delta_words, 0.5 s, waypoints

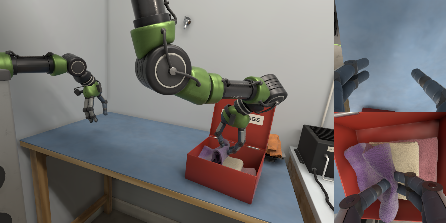R 226 283 646, -8 99 10, 85 12 -52, 4, tips 0 -8 145, 12 12 146, -12 14 146. L -278 260 844, 23 97 1, 28 -7 96, 70, tips 0 44 145, 12 -43 147, -12 -42 146. Base. Camera 397, 2 25 97, 100 -7 0

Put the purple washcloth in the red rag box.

R right 30 down 30 near 18 tipnear 1 tipleft 4 close 4t500525485i500481491m500480491 L right 0 open 1t500500500i500500500m500500500 B500500500
